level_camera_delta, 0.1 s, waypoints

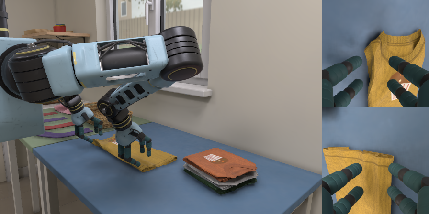R -69 343 819, 34 89 30, -67 45 -59, 34, tips 18 -25 131, 19 25 131, -19 25 132, -19 -25 131. L -283 343 1041, 33 89 30, 67 -45 59, 34, tips 19 25 131, 19 -25 131, -19 -25 131, -19 25 131. Base. Camera 392, 0 21 98, 100 -1 0

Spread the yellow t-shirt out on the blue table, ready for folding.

R498480497495500507504t500498500i500502500m500503500r500498500 L497481498495500507503t500502500i500499500m500498500r500502500 B500500500
